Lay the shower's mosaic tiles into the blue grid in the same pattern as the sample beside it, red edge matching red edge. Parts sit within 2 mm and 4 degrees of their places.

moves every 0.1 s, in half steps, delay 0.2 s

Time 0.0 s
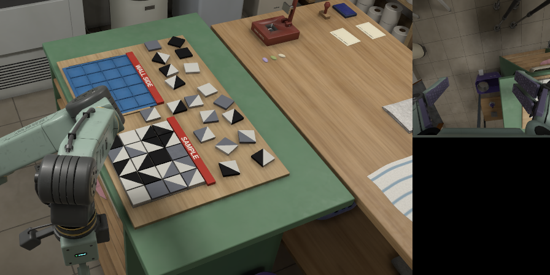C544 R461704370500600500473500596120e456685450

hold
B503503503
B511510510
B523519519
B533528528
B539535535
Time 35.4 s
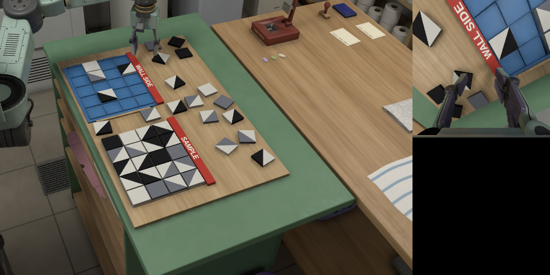C544 R474756610500600499402500519056e393705570

R533514514501514498500
R519510508
R507504504503502500500
hold
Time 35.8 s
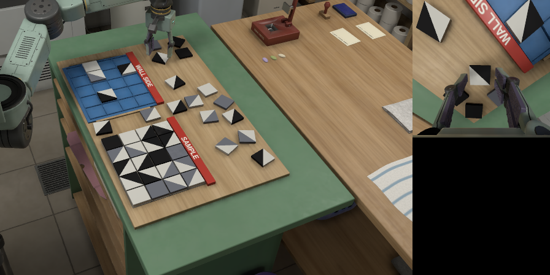C544 R482759613500600499405500530056e403708571

hold
hold
hold
hold
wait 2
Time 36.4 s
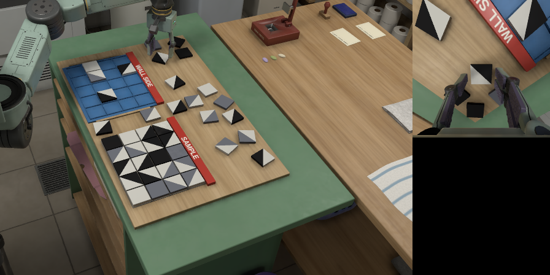C544 R482759613500600500405500531056e403708571

R499510502
R499520502
R500520500
R500514500
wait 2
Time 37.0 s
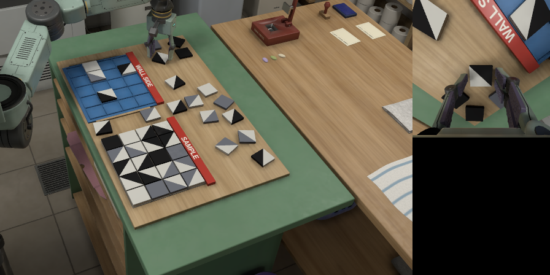C544 R482762613500600500405500531056e402709571

R500500500500500500488
hold
hold
hold
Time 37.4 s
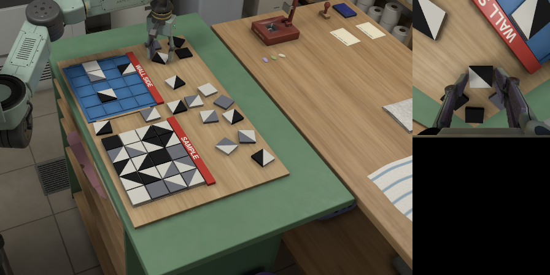C544 R482763613500600500405500531055e402710571

R500500500500500500494
hold
R500498500
R500486500
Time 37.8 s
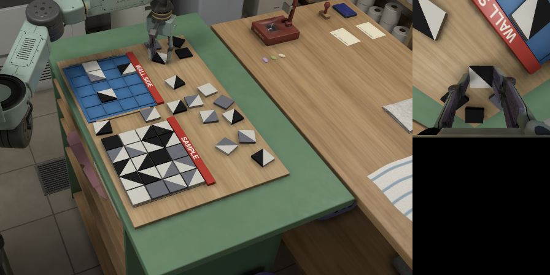C544 R482763613500600500405500531047e402710571

R500472500500498500500
R493466499500494500500
R484468495500490500500e487476497
R472476493500482500500
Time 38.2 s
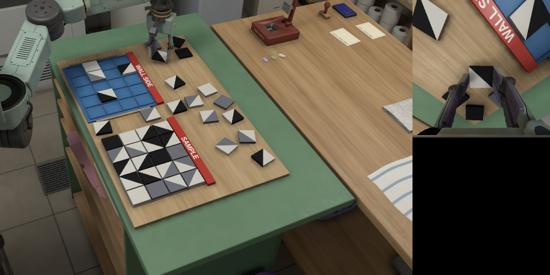C544 R482759613500600500404500530047e402708571

R461482491500474500500
R452490489498468499500
R448494488497464500500
R446498487499464502500e445488494
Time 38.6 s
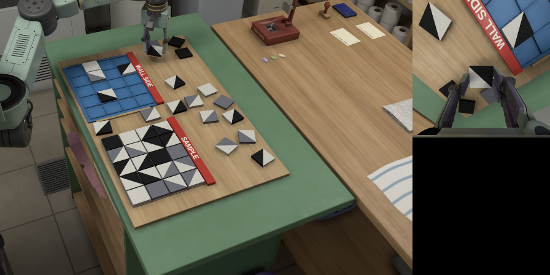C544 R475755611500600501401500515047e394704570

R446498487499466502500e445484491
R446500487500466500500
R446502487498464499500
R450506488498466499500
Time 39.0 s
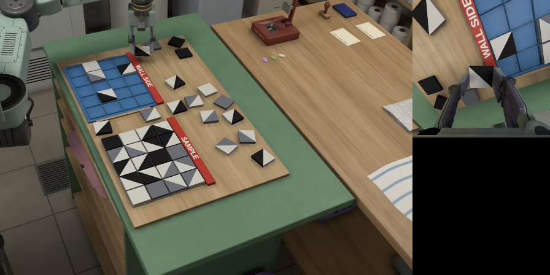C544 R464754608500600500401500488047e381702569

R452510489499468502500
R461514491499474502500e465494489
R469516493499478502500
R481512495500486500500
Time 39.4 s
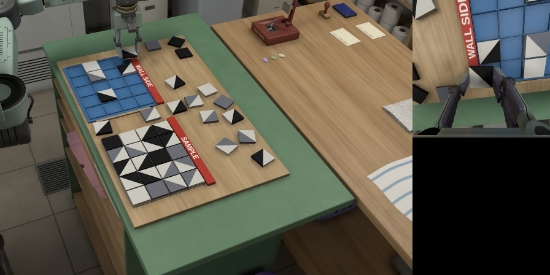C544 R453756606500600500406500465047e371701566

R490508497500494500500
R496502499500498500500
hold
R500500500
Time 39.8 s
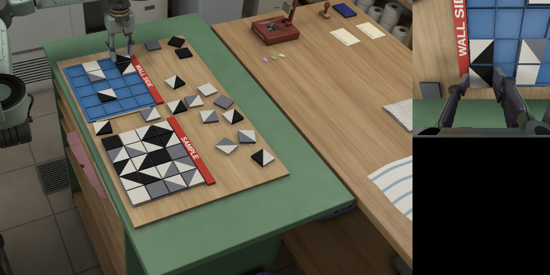C544 R450758605500600500410500457047e368701566

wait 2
R500508500
R500516500
R500518500
R500512500
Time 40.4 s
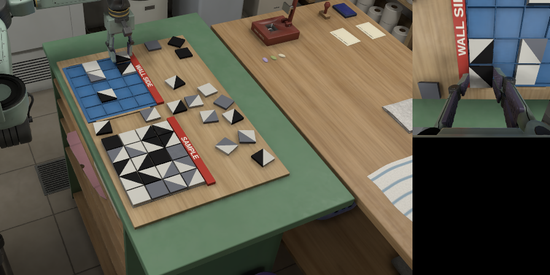C544 R450759605500600500410500456047e368702566

R500508500
R500504500500500500510
R500502500500500500509
hold
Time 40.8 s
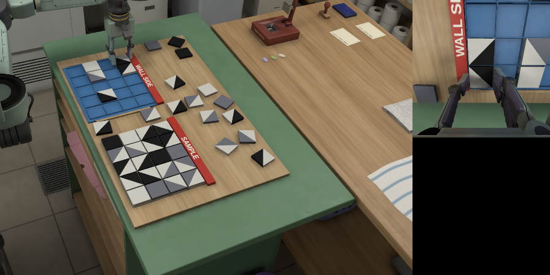C544 R450762605500600500410500456047e368703566

hold
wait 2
R502498501
R500488500
R502476501
